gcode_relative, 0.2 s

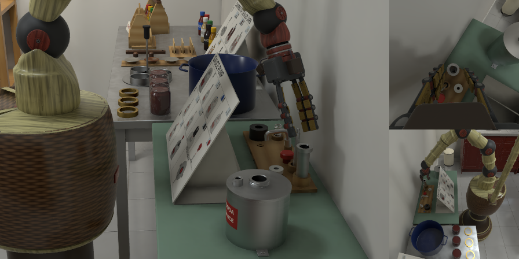R 673 -37 967, 30 -34 -89, -76 -65 -1, 52. Camera 462 -1364 1510, -4 92 -39, 100 4 1

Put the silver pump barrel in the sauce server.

G91 G1 X1.7 Y4.5 Z-2.8 A-1.1 B0.3 C0.5 S52.4
